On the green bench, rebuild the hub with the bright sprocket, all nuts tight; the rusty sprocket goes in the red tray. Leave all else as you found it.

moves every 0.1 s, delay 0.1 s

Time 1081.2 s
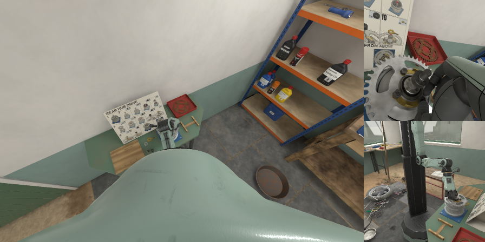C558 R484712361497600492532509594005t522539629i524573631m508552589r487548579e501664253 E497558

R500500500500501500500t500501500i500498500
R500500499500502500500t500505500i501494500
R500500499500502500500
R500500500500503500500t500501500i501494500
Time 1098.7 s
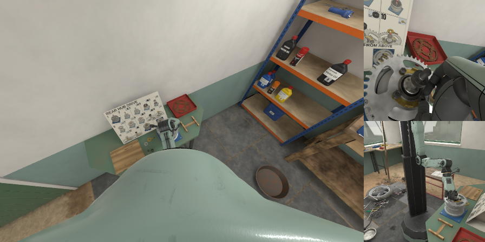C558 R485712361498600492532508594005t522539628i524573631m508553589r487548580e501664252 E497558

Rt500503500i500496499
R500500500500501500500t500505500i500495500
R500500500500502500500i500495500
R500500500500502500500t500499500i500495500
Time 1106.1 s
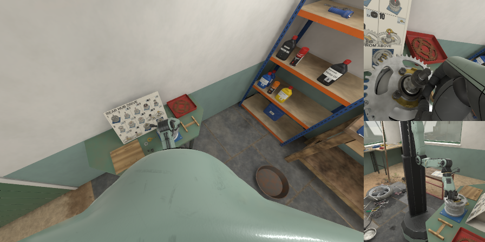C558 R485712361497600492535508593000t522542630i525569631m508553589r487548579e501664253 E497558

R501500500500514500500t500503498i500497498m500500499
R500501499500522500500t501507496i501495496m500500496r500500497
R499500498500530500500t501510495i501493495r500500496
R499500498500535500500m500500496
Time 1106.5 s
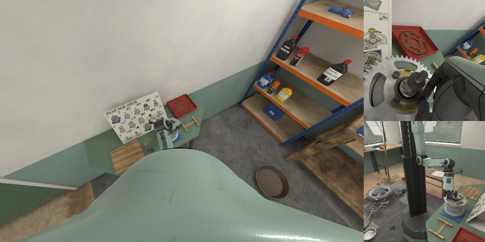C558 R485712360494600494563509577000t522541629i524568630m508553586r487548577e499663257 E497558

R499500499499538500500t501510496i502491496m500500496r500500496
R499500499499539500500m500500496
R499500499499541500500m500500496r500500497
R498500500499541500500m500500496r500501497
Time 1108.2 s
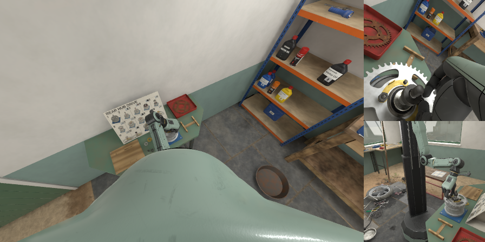C558 R485711360493600495586509550003t522540630i524570631m508553578r487549569e496662263 E497558

R500502502501463500500t501500499m500500507r500499507
R500503502501466500500m500500503r500499505
R500503501500467501500m500500503r500500504
R500502500500475501500m500500503
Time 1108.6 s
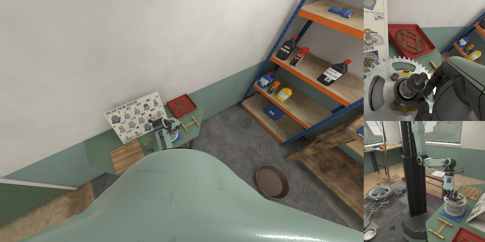C558 R485712361497600492547509588005t522539629i524573631m508553585r487548578e500663254 E497558

R500501500501489500500
Rm500500503
hold
hold
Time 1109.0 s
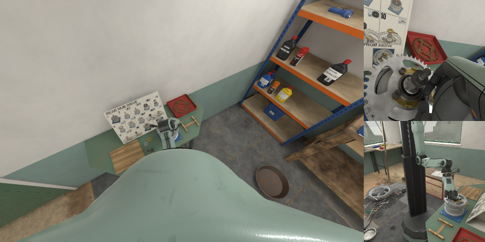C558 R485712361498600492532508594005t522539629i524573631m508553588r487549580e501664253 E497558

hold
Rt500502500i501497499
R500500500500501500500t500505500i501494499
R500500500500502500500i501495500
R500500500500503500500t500499500i500495500
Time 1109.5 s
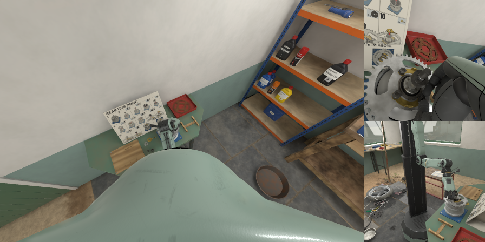C558 R485712361498600492534508594000t522541629i525569631m508553589r487549580e501664253 E497558

R500500500500508500500t500500499i500499500
R500500500500514500500t500503498i500497498m500500499r500500499
R500500499500522500500t501507497i501494496m500500496r500500496
R500500498500530500500t501509496i501493496
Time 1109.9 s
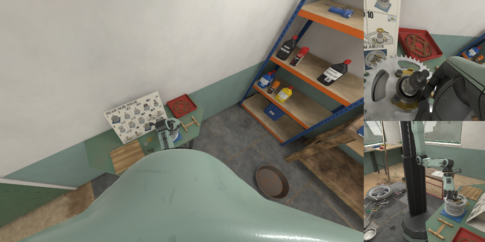C558 R485712361496600493553508584000t522541629i524568631m508553588r487549578e499663255 E497558

R500500498500535500500m500500496r500500496
R499500498499537500500t501510496i502491496m500500496r500500497
R499500499499539500500m500500496r500500497
R499500499500541500500m500500496r500501497
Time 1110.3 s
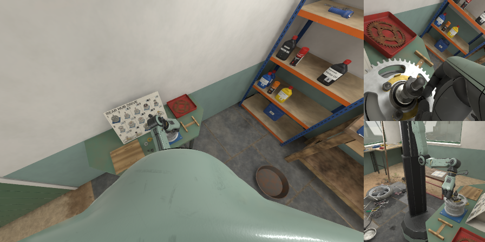C558 R484712360492600497590509542000t522541629i525568631m508553582r487549573e494661265 E497558

R498501499500540500500m500500496r500501497
R499501500499527500500
R500500501499511500500t501510495m500500497r500501497
hold
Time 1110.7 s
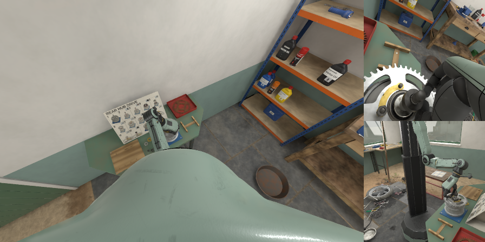C558 R484712359492600500600508503000t522541629i525568631m508553578r487550570e491658274 E497558

Rm500501498r500501498
Rt501508496i501493496r500501499
Rt500504498i500497498
R501498501499498500500t500499500i500501500m500499501r500499501
R501497502500485500500r500499501
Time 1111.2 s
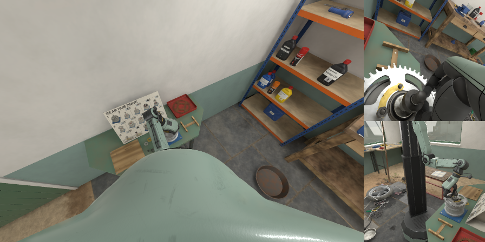C558 R484712360492600500600508503001t522541629i525568631m508554576r487551568e491658275 E497558

R502497502500469501500t500499500i500502500
R502499500500461501500t500497500i499505500m500499504r500499504
R501499500500460500500m500500507r500499507
R500501501501460500500t500499500m500499508r500499507
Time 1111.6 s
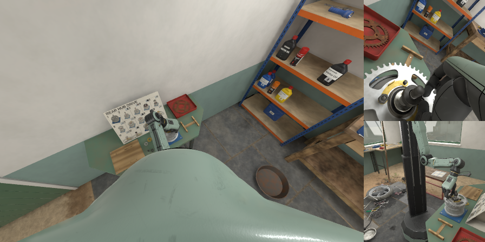C558 R485711360492600495588509547004t522539629i524572631m508552579r487550571e495662264 E497558

R500502502501462500500m500500507r500499506
R500503502501465500500m500500505
R500503501501467501500t500501499m500501503r500500503
R500502500501473501500m500501502
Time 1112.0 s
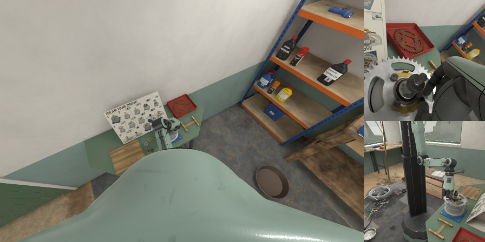C558 R485712361496600492549509587005t522539629i524573631m508552588r487548578e500663254 E497558

R500501500501486500500
R500501500
hold
hold
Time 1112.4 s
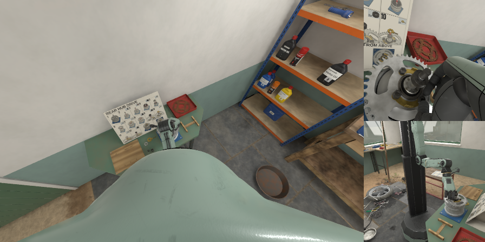C558 R485712361498600492532508594005t522539628i524573631m508553589r487549580e501664252 E497558

R500500500500501500500t500502500i500496499
Rt500504500i501494499
R500500500500502500500t500504500i501495500
R500500500500503500500t500499500i501495500
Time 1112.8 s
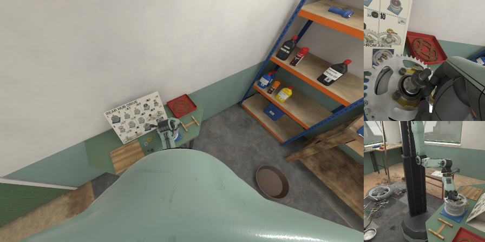C558 R485712361497600492533508594001t522541629i525569630m508553589r487549580e501664253 E497558

R500500500500507500500t500500499i499500500
R500500499499514500500t500503498i500497498m500500499r500500499
R500500498499523500500t501507497i501494496m500500496r500500496
R500500498500530500500t501509496i502492495
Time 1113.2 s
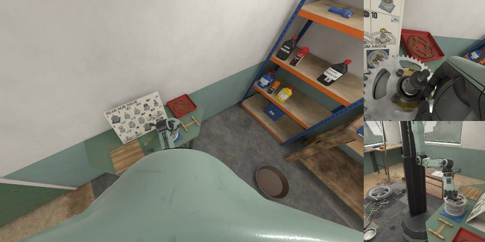C558 R485712361496600492549509587001t522541628i524568631m508553589r487549579e499663255 E497558

R499500498500534500500m500500496r500500496
R499500499500537500500t501509496i502491495m500500496r500500497
R499500499500540500500m500500496r500500497
R499500499499541500500m500500496r500500497
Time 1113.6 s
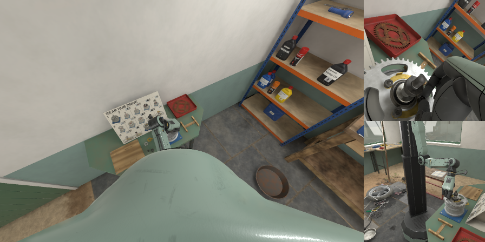C558 R484712360492600496586509550000t522541628i525568631m508553583r487549574e495661265 E497558

R498500500499540500500m500500496r500501497
R499500500499528499500
Rm500500497r500501497
hold
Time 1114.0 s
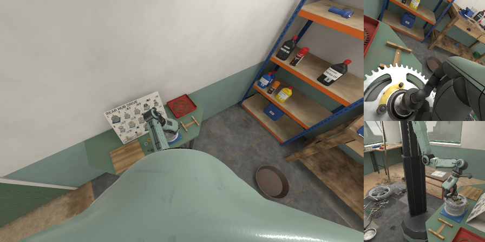C558 R484712359492600500600508503000t522541629i525568631m508553579r487550571e491658274 E497558

R501500501500500501500m500501498r500501498
hold
Rt501508496i501493496r500501499
R501499501t500503499i500497499
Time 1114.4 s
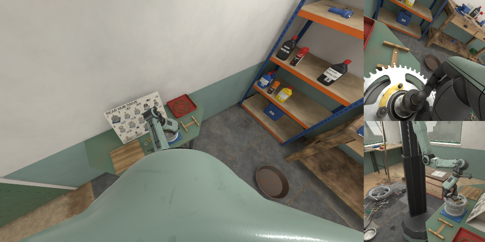C558 R484712360491600500600509503001t522541629i525568631m508554576r487551568e491658275 E497558

R501497501500499500500t500499500i500501500m500499501r500499501
R501497502500485500500r500499501
R502497502500468500500t500499500i500502500
R502499500500461500500t500497500i499505500m500499505r500499504
R501499500500460500500t500498500m500500507r500499507
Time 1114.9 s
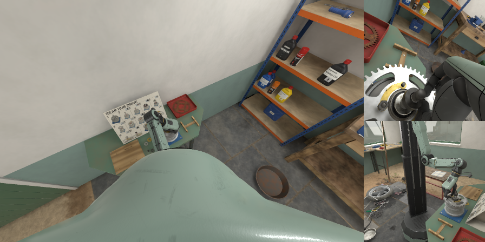C558 R485711360492600497594509534002t522540629i525570631m508553577r487550569e494661266 E497558

R500501501500460500500t500499500m500500507r500499507
R500502502501463500500t500501500m500500507r500499506
R500503502501465500500r500499504
R500503501501466501500m500500504
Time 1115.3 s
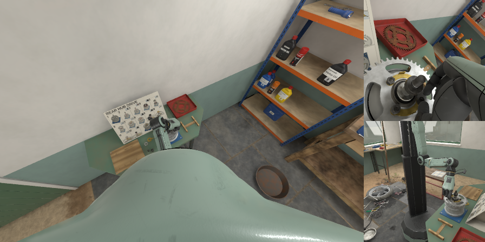C558 R485711361495600493560509580005t522539629i524573631m508552587r487548578e499663256 E497558

R500502500501473501500
R500501500501487500500r500500501
hold
hold
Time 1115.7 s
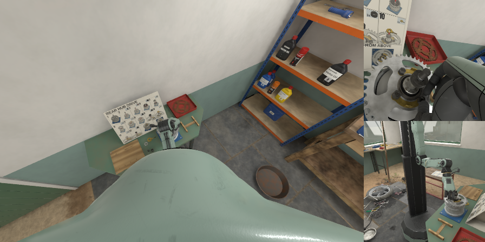C558 R485712361498600492533508594005t522539629i524573631m508552589r487548579e501664253 E497558

hold
hold
Rt500501500i500499500
R500500500500501500500t500504500i500495500
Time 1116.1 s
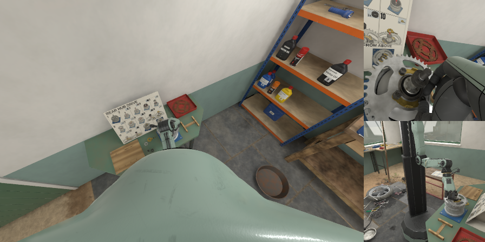C558 R485712361498600492533508594004t522539629i524573631m508552590r487548580e501664252 E497558

R500500500t500505500
R500499500500503500500t500501500i500495500
R500500500500508500500t500499500i500495500
R500500500500514500500t500501499i500499499
